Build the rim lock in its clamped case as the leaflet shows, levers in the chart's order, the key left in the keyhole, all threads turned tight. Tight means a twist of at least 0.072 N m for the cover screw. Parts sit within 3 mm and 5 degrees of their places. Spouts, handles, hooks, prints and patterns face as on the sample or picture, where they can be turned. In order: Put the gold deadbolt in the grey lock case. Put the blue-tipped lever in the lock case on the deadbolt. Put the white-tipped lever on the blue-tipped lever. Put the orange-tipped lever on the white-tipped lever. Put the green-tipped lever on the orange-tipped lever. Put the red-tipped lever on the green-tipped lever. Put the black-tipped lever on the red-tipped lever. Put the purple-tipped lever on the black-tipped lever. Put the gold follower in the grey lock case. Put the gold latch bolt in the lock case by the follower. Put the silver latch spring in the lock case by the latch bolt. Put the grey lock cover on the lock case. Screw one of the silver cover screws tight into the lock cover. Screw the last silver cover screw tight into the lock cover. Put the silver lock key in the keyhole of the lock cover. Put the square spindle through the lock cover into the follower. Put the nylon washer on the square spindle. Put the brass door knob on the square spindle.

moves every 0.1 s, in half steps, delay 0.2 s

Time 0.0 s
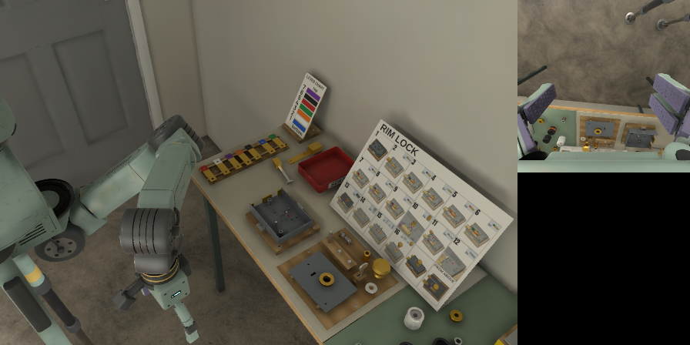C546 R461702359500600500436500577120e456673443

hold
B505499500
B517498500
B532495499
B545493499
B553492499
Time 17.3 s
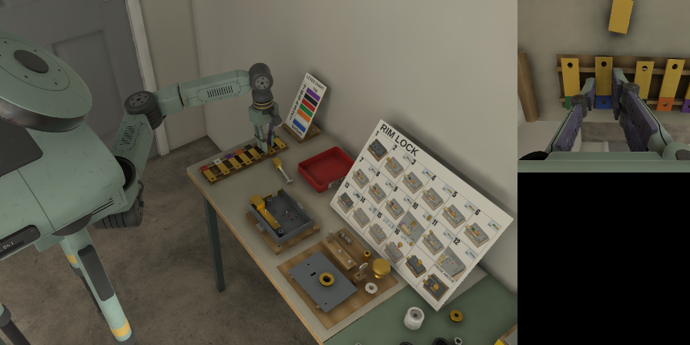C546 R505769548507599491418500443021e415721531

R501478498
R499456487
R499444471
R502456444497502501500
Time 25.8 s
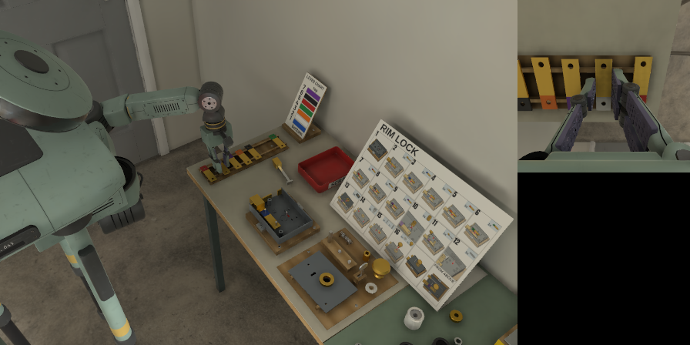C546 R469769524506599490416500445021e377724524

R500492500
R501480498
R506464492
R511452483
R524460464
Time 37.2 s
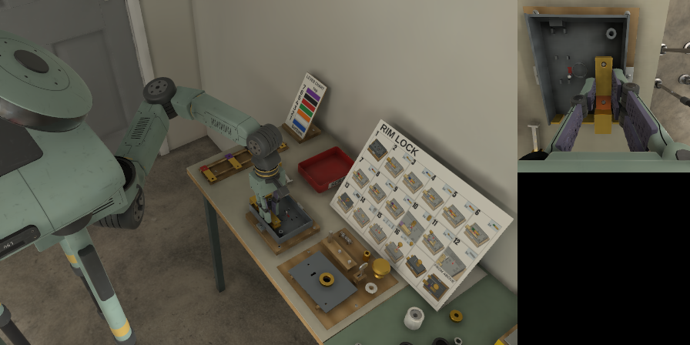C546 R507761468506599490417500445021e432708528

R500508500
R500508500502500501510
R500504500502500501504
hold
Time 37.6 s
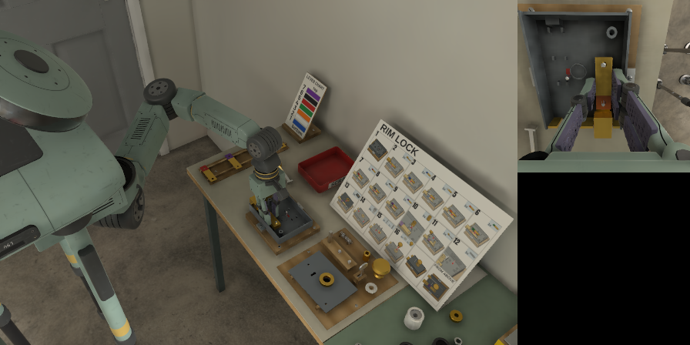C546 R507763468506599491417500445021e432709528

hold
hold
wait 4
R500490500
R500478500
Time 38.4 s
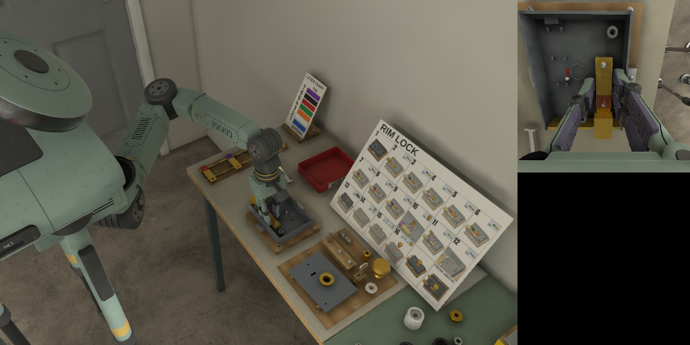C546 R507764468506599491417500445025e432708528

R500458506
R502444516500500500505
R504452543
R507472570
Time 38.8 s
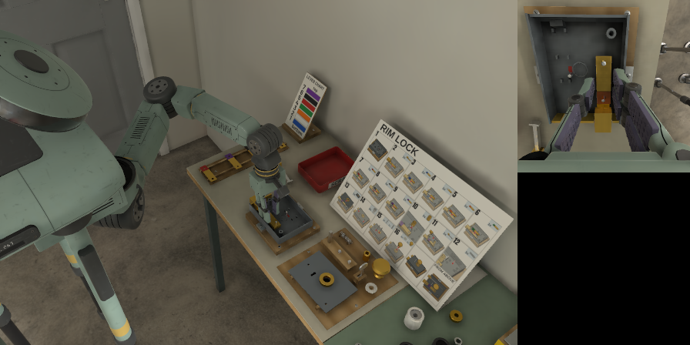C546 R507757469506599491417500445025e431705528

R509490597
R511502609
R509508617
R511508622
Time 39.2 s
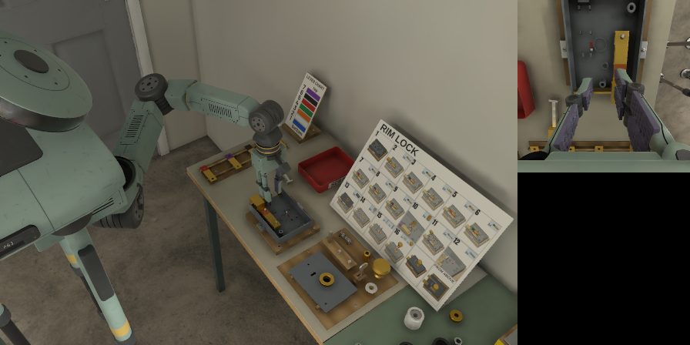C546 R509752485505599491417499445030e424706529

R511508624
R511508622
R510508626
R511508624
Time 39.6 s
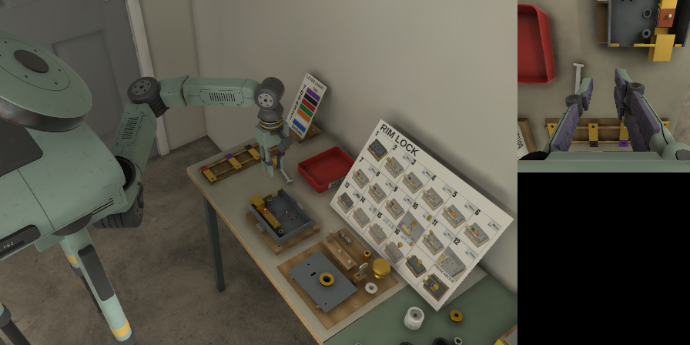C546 R511753512505599490417499445030e420709530

R511508618
R512508611
R510514595503500499500
R510522580
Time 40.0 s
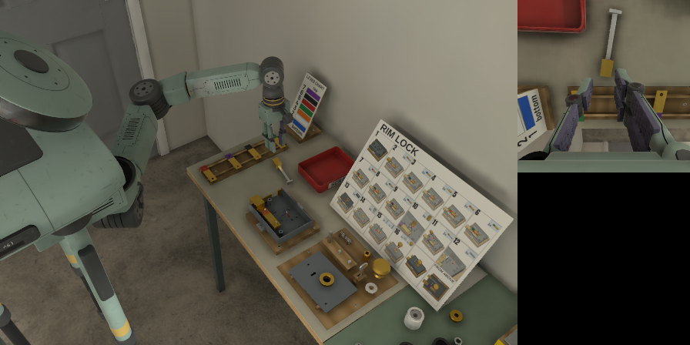C546 R513755538505599490417499445030e423711530

R508532553
R504540528
R502534510
R504522502
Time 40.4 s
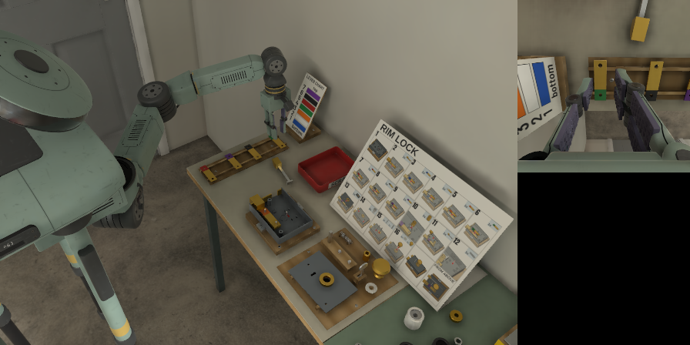C546 R514760553505599490417499445030e427714530

R503510499
hold
hold
R500504500
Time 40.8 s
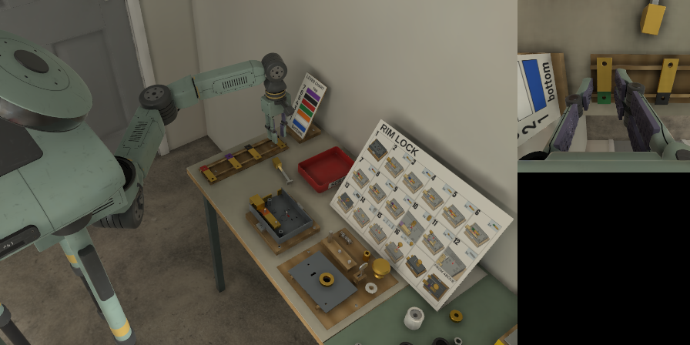C546 R515764554505599491417500445030e427715530

R498510499
R498516499498498499500
R500520500
R500518500
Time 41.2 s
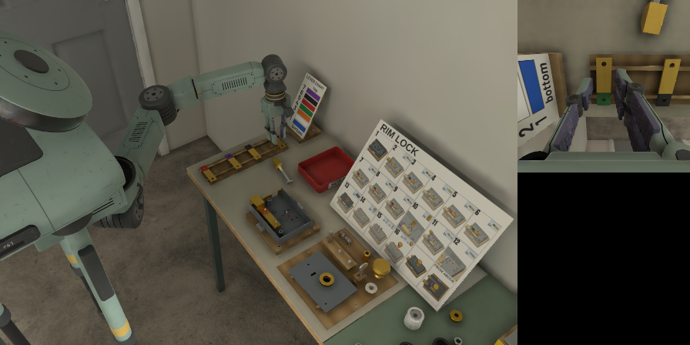C546 R515766554506599491417500444030e426716530

R500510500501500498500
R500504500
hold
hold
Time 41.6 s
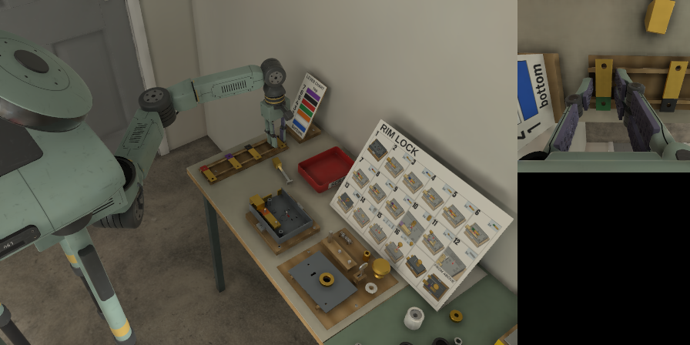C546 R515769554507599491417500444030e425718530

R500502500500500500482
hold
hold
hold
hold
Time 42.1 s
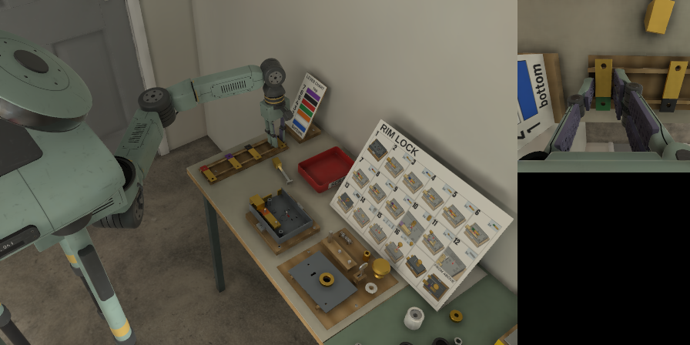C546 R514769554507599491417500444022e425718530

hold
hold
hold
hold
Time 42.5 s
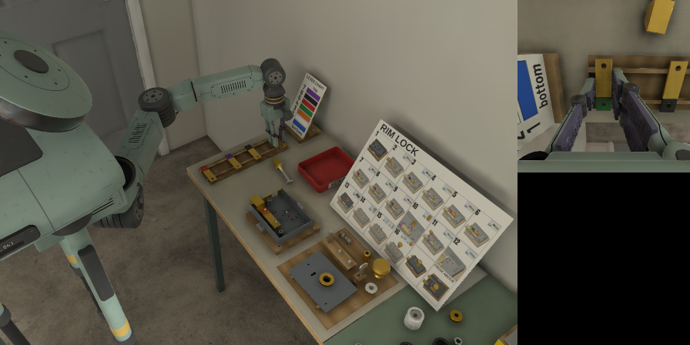C546 R514769554507599490417500444021e425718530

hold
R500492500
R501478498
R499458491
R499446478
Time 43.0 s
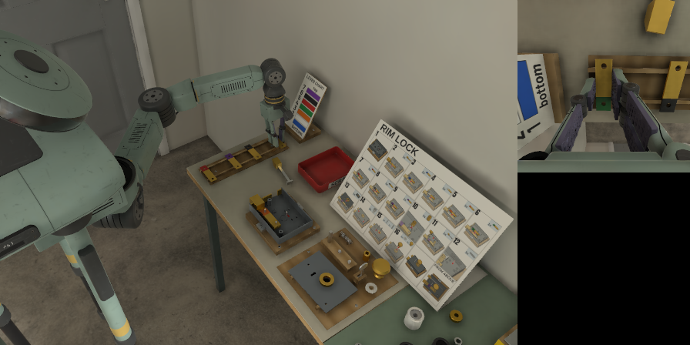C546 R515768554507599491417500444021e425716530

R495452450
R492466425
R492480401
R492488386
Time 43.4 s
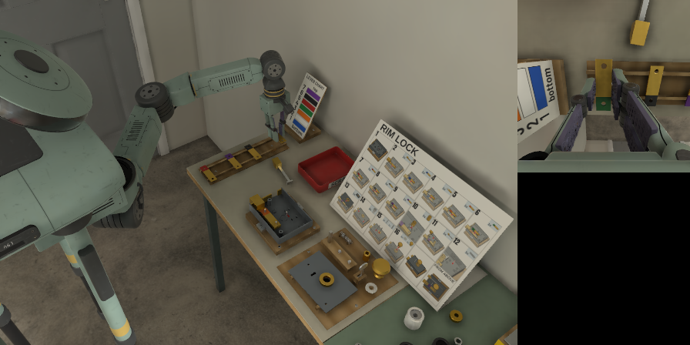C546 R514758546507599491417501444021e422712530

R491490381
R490488379497502501500
R489488378e504500500
R491490377e512494498
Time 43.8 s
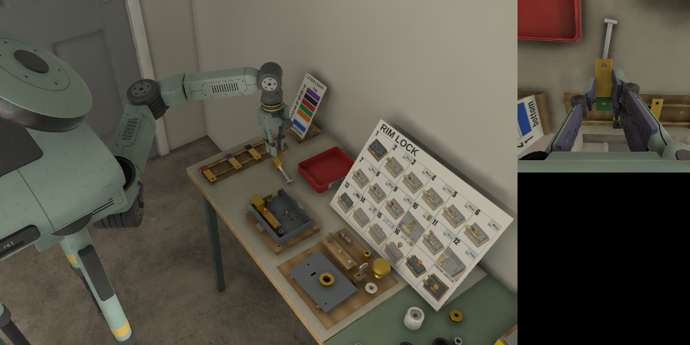C546 R512755521507599492417501444021e419709530

R491490377e519488497
R490488379
R491490383
R492492390
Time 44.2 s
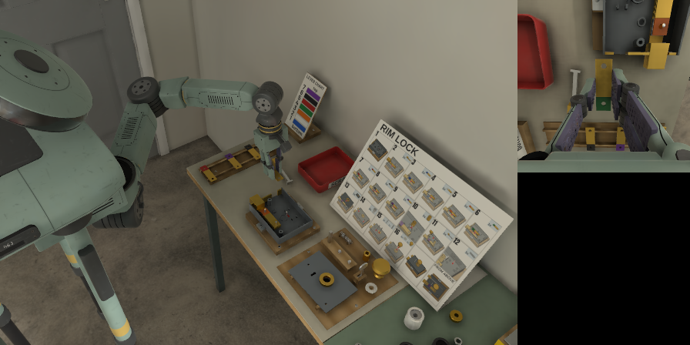C546 R510752495507599491417501445021e422707530

R493500404
R493510419
R496524448
R498534473
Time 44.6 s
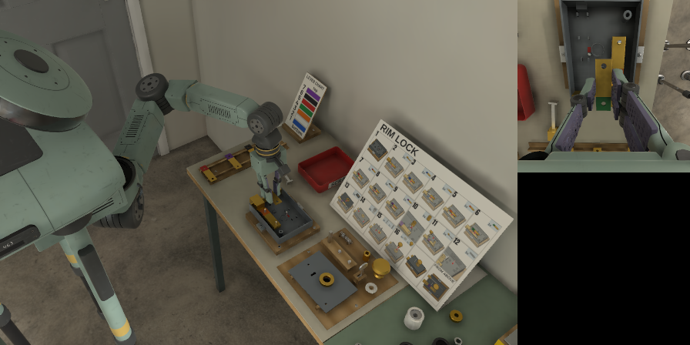C546 R508752473507599491417501445021e430704528

R500532489
R500522496
hold
hold
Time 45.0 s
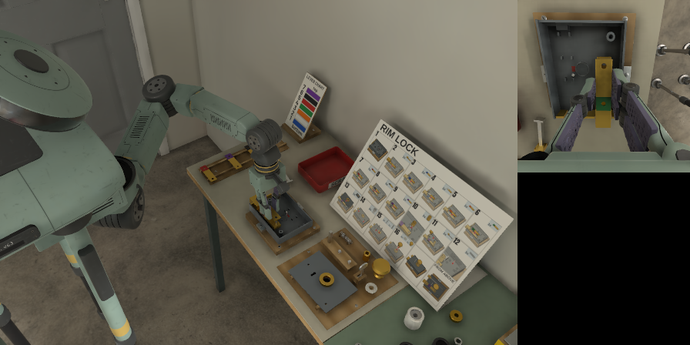C546 R507758467507599490417500445021e432706528

hold
R502502501
R502506501
R500508500
R500508500
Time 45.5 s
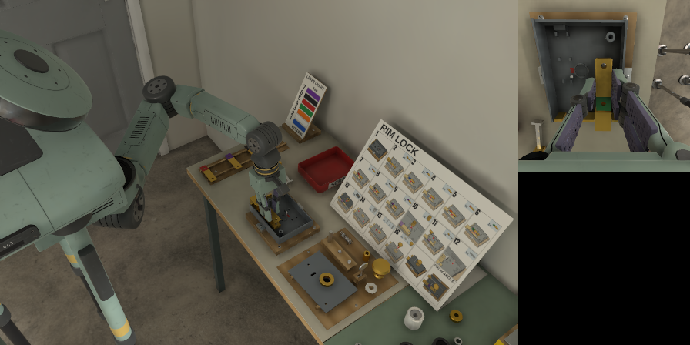C546 R508759467507599490417500445021e432707528

R500508500
R500508500
R500508500
R500508500
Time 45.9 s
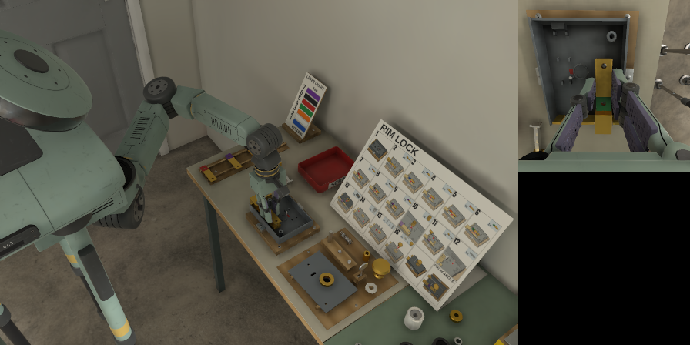C546 R508761467507599490417500445021e432707528

R500510500
R500508500
R500506500500500500510
R500504500500500500504
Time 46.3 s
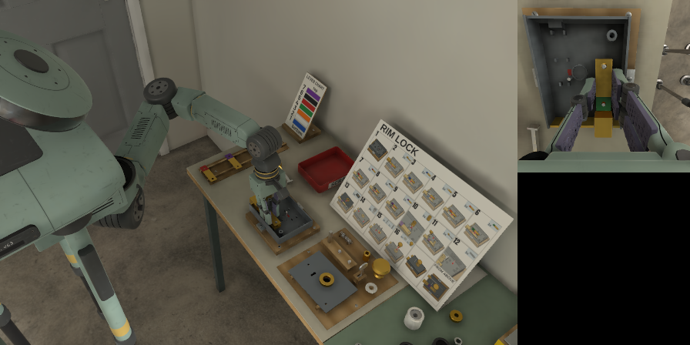C546 R508763467507599490417500445021e432708528

hold
hold
hold
hold
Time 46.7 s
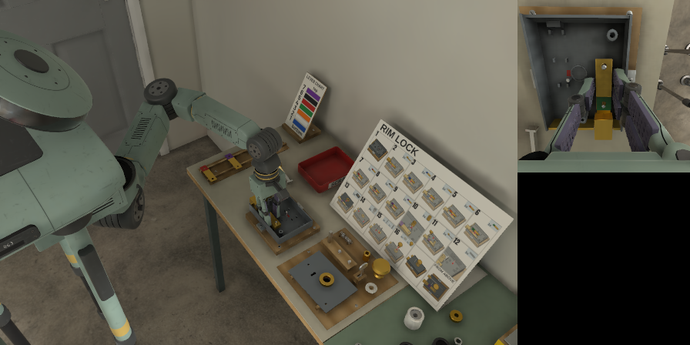C546 R508763467507599490417500445025e432708528

R500490500
R499478502
R496462505
R488452512500500500505
R472462530
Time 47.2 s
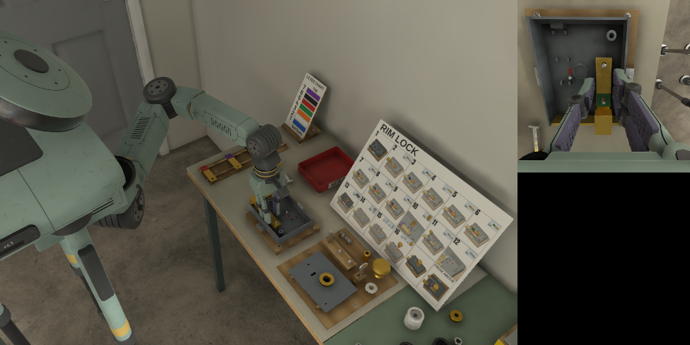C546 R507759468507599490417500445025e431706528

R454480548
R439498561
R428506574
R423508580
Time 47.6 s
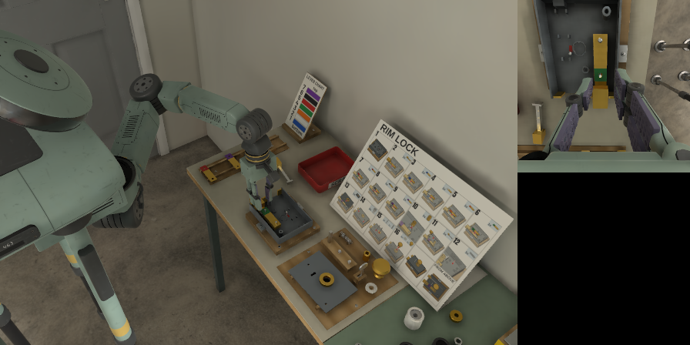C546 R498753477507599490417501445030e417706530

R419508583
R416508586
R417508582501500503500
R421508579
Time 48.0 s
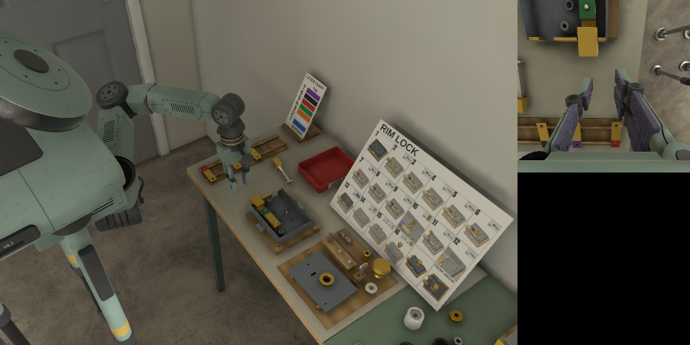C546 R480755495507599490417501445030e391713528

R428510574e412510467
R438512565e428486465
R450514553
R467524538
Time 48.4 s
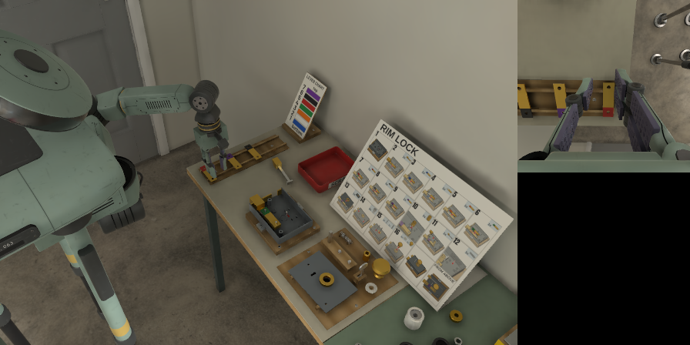C546 R464757511507599490417500445030e372715521

R483534521
R492530508
R497518503
R500508500
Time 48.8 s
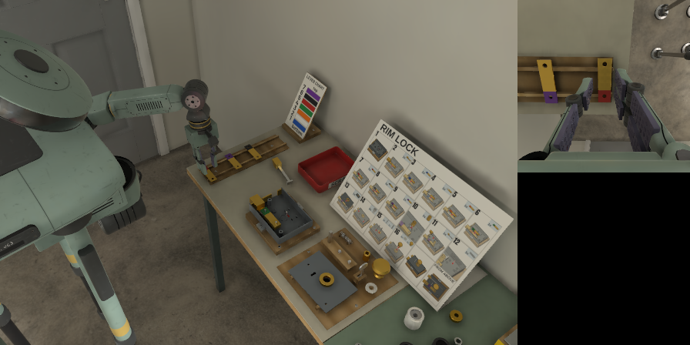C546 R459763517506599490417500445030e366719518

hold
hold
hold
R499504502
R499510502
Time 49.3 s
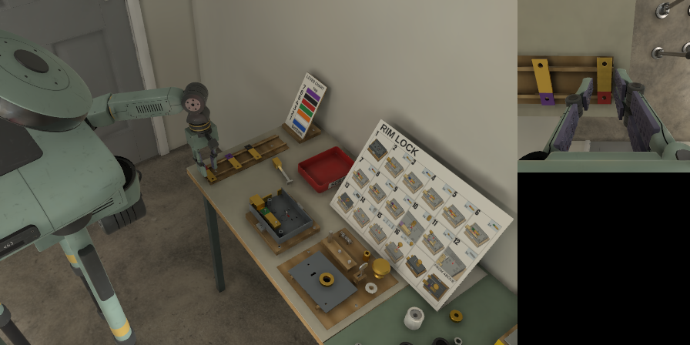C546 R459764516506599490417500445030e366719518

R497518501
R497522501
R497518501501498498500
R499510502
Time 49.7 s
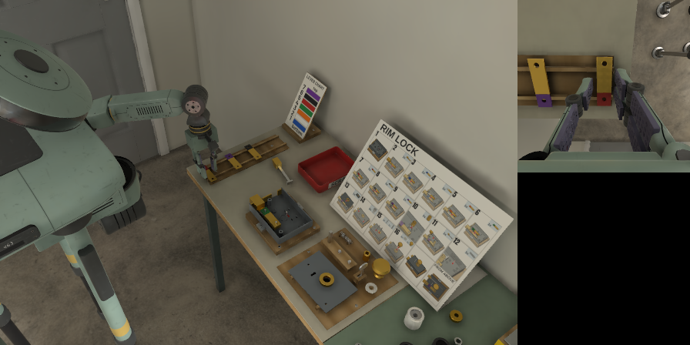C546 R459768517506599490417500445030e366721518

R500504500500500500500
hold
hold
R500500500500500500482
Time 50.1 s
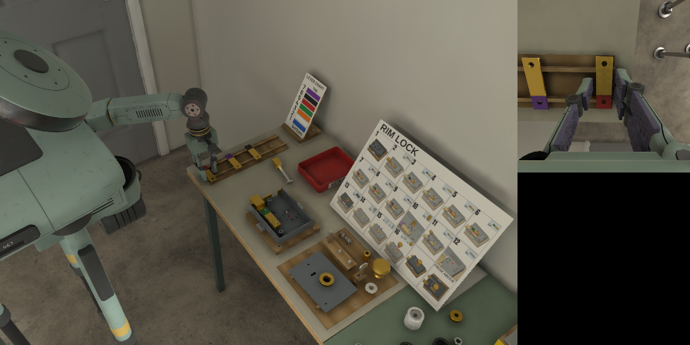C546 R459769517507599491417500444030e365722518

hold
hold
hold
hold
hold
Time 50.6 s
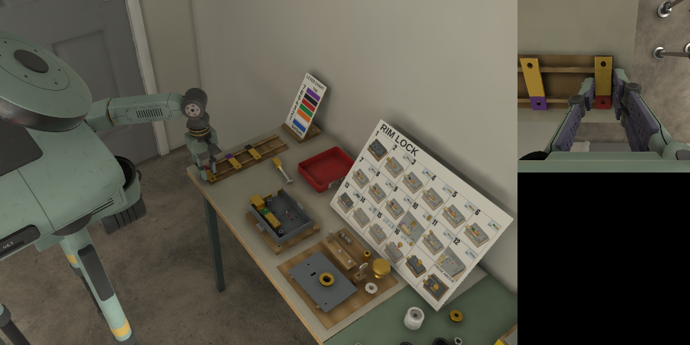C546 R458769517506599490417500445022e365722517

hold
hold
hold
hold
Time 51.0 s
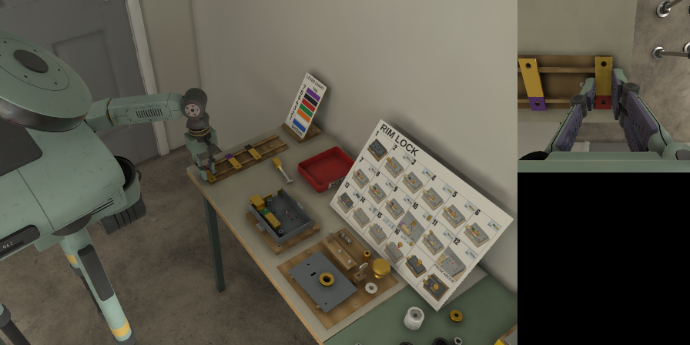C546 R458769517506599490417499445021e365722517

R505490504
R506478502
R507464494
R515452485
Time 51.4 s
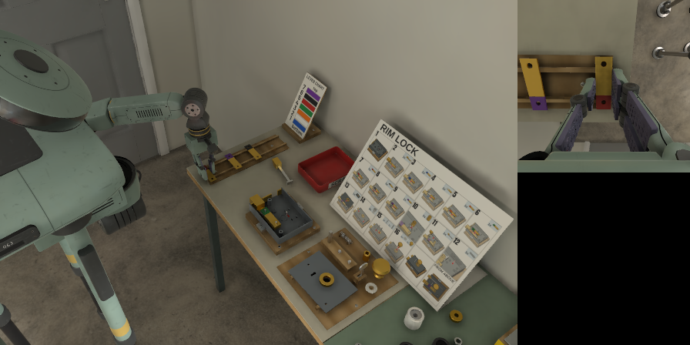C546 R459768517506599491417500444021e366721518

R531460468
R547474450
R564484436
R573488424
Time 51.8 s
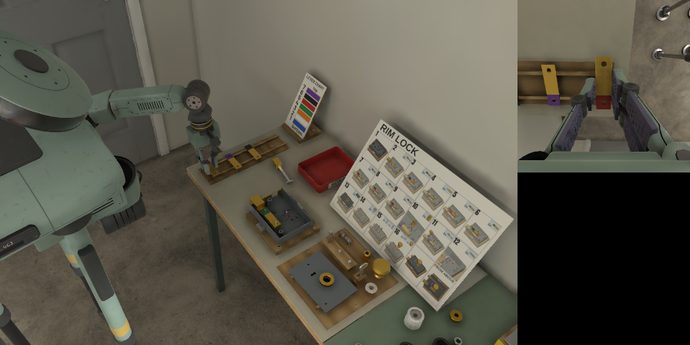C546 R464759512507599491417500444021e373715521

R577488422
R580486419
R580488419
R580488419
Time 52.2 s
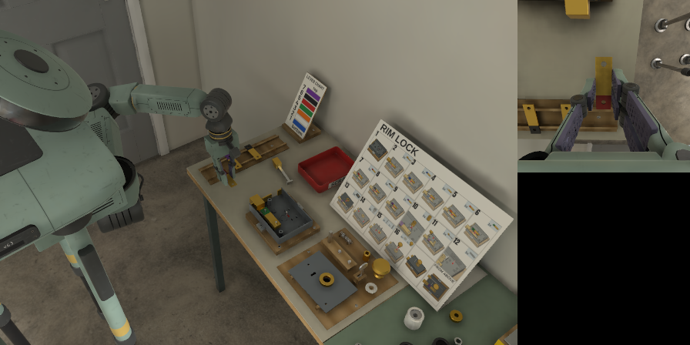C546 R480756495506599491417500444021e394708528

R576488423498502499500
R571490430
R561494439
R550500449
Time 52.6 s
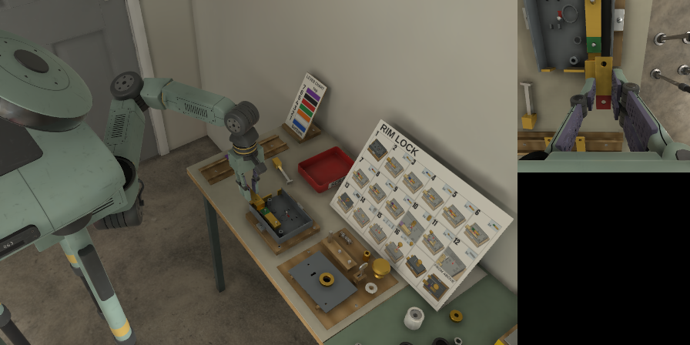C546 R497753478506599491416500445021e418701529

R534516466
R521530481
R509528493500500500500
R501518498
